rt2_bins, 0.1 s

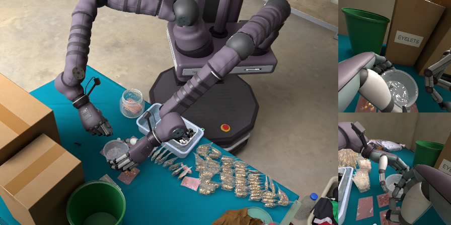R 399 -518 118, 1 53 -85, 98 17 12, 0, tips 17 29 122, 17 51 123, 7 36 70, -9 35 61, -23 34 55. L 480 -502 91, -39 -66 -64, -87 50 0, 83, tips 15 7 140, 21 -92 141, 4 -90 140, -12 -87 136, -28 -90 120. Camera 1230 -526 1210, -63 17 -76, 16 98 9

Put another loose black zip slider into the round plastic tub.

0 143 132 132 127 123 123 255 128 128 128 128 128 128 128 128 128 128 128 128 128 128 128 128 128 128 128 128 128 102 128 128 128 128 128 128 128 128 128 128 128 128 128 128 128
